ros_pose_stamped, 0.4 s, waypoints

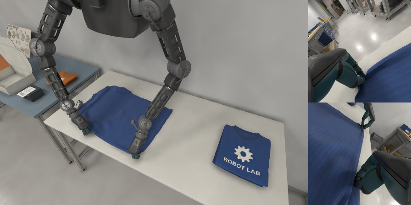R 310 -120 814, -1 1 -100, 24 97 0, 0, tips 15 35 123, 21 47 125, 5 46 125, -13 47 121. L 310 253 815, 1 0 -100, -100 1 -1, 0, tips 16 -38 124, 21 -52 126, 2 -48 125, -13 -47 122. Base. Camera 725 602 1745, -64 -34 -69, -46 89 0
right_pose: {position: {x: 0.3103, y: -0.1198, z: 0.8142}, orientation: {x: -0.120, y: -0.993, z: -0.002, w: 0.003}}
right_gripper: {position: 0.0000}
right_thumb: {thumb_x: 0.0152, thumb_y: 0.0354, thumb_z: 0.1227}
right_index: {index_x: 0.0214, index_y: 0.0473, index_z: 0.1247}
right_middle: {middle_x: 0.0055, middle_y: 0.0463, middle_z: 0.1246}
right_ring: {ring_x: -0.0125, ring_y: 0.0472, ring_z: 0.1214}
left_pose: {position: {x: 0.3101, y: 0.2530, z: 0.8154}, orientation: {x: -0.703, y: 0.711, z: -0.005, w: 0.003}}
left_gripper: {position: 0.0000}
left_thumb: {thumb_x: 0.0160, thumb_y: -0.0384, thumb_z: 0.1243}
left_index: {index_x: 0.0206, index_y: -0.0522, index_z: 0.1261}
left_middle: {middle_x: 0.0021, middle_y: -0.0476, middle_z: 0.1254}
left_ring: {ring_x: -0.0129, ring_y: -0.0467, ring_z: 0.1216}
base: {forward: 0.0000, left: 0.0000, turn_left: 0.000}

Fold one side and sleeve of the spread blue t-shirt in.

right_pose: {position: {x: 0.3138, y: -0.1202, z: 0.8162}, orientation: {x: -0.133, y: -0.991, z: -0.002, w: 0.003}}
right_thumb: {thumb_x: 0.0200, thumb_y: 0.0680, thumb_z: 0.1066}
right_index: {index_x: 0.0184, index_y: 0.0270, index_z: 0.1136}
right_middle: {middle_x: 0.0051, middle_y: 0.0368, middle_z: 0.1187}
right_ring: {ring_x: -0.0125, ring_y: 0.0474, ring_z: 0.1212}
left_pose: {position: {x: 0.3091, y: 0.2536, z: 0.8153}, orientation: {x: -0.703, y: 0.711, z: -0.006, w: 0.003}}
left_thumb: {thumb_x: 0.0202, thumb_y: -0.0757, thumb_z: 0.1043}
left_index: {index_x: 0.0188, index_y: -0.0276, index_z: 0.1139}
left_middle: {middle_x: 0.0050, middle_y: -0.0372, middle_z: 0.1191}
left_ring: {ring_x: -0.0129, ring_y: -0.0466, ring_z: 0.1216}
